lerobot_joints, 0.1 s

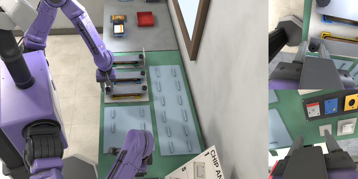R joints 155 96 36 133 -40 -128 103, 353 -347 981, 0 0 -100, -28 -96 0, 63. L joints 150 9 18 131 -30 -32 128, 373 167 880, 0 0 -100, 96 -29 0, 37. Torso joints 724. Base. Camera 213 -705 1879, 22 62 -76, 94 -34 0
{"right_j1.pos": 155.3, "right_j2.pos": 96.2, "right_j3.pos": 36.3, "right_j4.pos": 133.2, "right_j5.pos": -40.2, "right_j6.pos": -128.3, "right_j7.pos": 102.6, "right_grip.pos": 67, "left_j1.pos": 149.9, "left_j2.pos": 9.1, "left_j3.pos": 18.2, "left_j4.pos": 130.7, "left_j5.pos": -29.9, "left_j6.pos": -32.1, "left_j7.pos": 127.6, "left_grip.pos": 40, "t1.pos": 724.3, "forward.pos": 0.0, "left.pos": 0.0, "turn_left.pos": 0.0}

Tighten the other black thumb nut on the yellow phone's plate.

{"right_j1.pos": 155.3, "right_j2.pos": 96.1, "right_j3.pos": 36.2, "right_j4.pos": 133.2, "right_j5.pos": -40.2, "right_j6.pos": -128.2, "right_j7.pos": 102.5, "right_grip.pos": 67, "left_j1.pos": 150.8, "left_j2.pos": 5.8, "left_j3.pos": 17.0, "left_j4.pos": 130.6, "left_j5.pos": -23.5, "left_j6.pos": -30.1, "left_j7.pos": 135.4, "left_grip.pos": 40, "t1.pos": 724.3, "forward.pos": -0.1, "left.pos": 0.0, "turn_left.pos": 0.0}
